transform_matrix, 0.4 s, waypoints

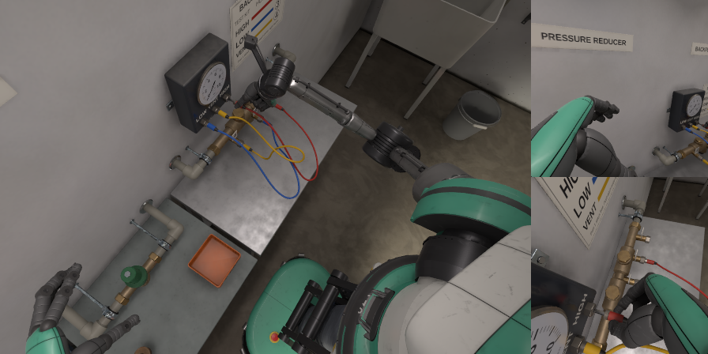R 584 -314 294, 51 43 -74, 0 -86 -51, 2, tips 15 35 124, 16 59 125, 7 45 63, -10 42 56, -22 42 51. L 458 223 488, 21 -73 -65, -91 9 -40, 96, tips 15 12 123, 21 -106 124, 4 -106 125, -13 -107 122, -28 -104 102. Base. Camera 273 119 990, 17 -37 -91, -83 -55 7
right matrix: 0.859 -0.004 0.512 0.584 -0.263 -0.861 0.435 -0.314 0.439 -0.508 -0.741 0.294; gripper: 0.002; thumb: 0.015 0.035 0.124; index: 0.016 0.059 0.125; middle: 0.007 0.045 0.063; ring: -0.010 0.042 0.056; little: -0.022 0.042 0.051
left matrix: -0.354 -0.911 0.213 0.458 -0.677 0.092 -0.730 0.223 0.645 -0.403 -0.649 0.488; gripper: 0.096; thumb: 0.015 0.012 0.123; index: 0.021 -0.106 0.124; middle: 0.004 -0.106 0.125; ring: -0.013 -0.107 0.122; little: -0.028 -0.104 0.102
base: 0.000 0.000 0.000

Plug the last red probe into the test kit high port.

right matrix: 0.845 0.012 0.535 0.590 -0.265 -0.859 0.438 -0.312 0.464 -0.512 -0.723 0.293; gripper: 0.000; thumb: 0.019 0.058 0.115; index: 0.020 0.036 0.115; little: -0.021 0.041 0.052
left matrix: -0.354 -0.911 0.213 0.458 -0.677 0.092 -0.730 0.223 0.645 -0.402 -0.649 0.488
